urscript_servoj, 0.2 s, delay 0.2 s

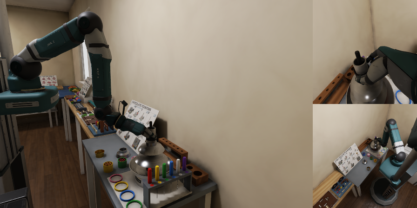R joints 25 55 126 -62 64, 560 -195 237, 75 25 -62, 32 -95 1, 28, tips 15 16 124, 15 74 125, 6 45 63. Torso joints 842. Base. Camera 325 -962 564, 31 92 -22, 95 -32 0
servoj([0.4412, 0.9641, 2.1943, -1.0792, 1.1208])
rq_move(180)
set_thumb([0.015, 0.016, 0.124])
set_index([0.015, 0.074, 0.125])
set_middle([0.006, 0.045, 0.063])
set_torso([0.842])
set_base([0.000, 0.000, 0.0000])

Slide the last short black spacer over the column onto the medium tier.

servoj([0.4422, 0.9987, 2.1751, -1.0939, 1.1206])
rq_move(221)
set_thumb([0.015, 0.030, 0.122])
set_index([0.017, 0.059, 0.122])
set_base([0.000, 0.000, -0.0002])
